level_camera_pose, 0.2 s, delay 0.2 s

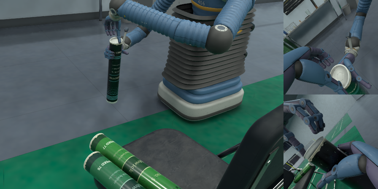R -81 580 1436, 38 -6 -92, -92 4 -38, 64, tips 10 4 145, 22 84 142, 7 80 142, -9 85 138. L -105 495 1447, 7 98 18, 47 13 -88, 84, tips 15 8 142, 23 -90 142, 6 -91 142, -11 -91 137. Camera 1080, 3 50 86, 100 -7 0
R480645609538494408408504462064t500500500i500500500m500500500r500500500 L474624612507598518547513412084t500500500i500500500m500500500r500500500

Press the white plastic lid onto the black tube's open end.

R480645609538494408408504462048t501510501i499489499m500499499r500499500 L474626612507598517566508425083
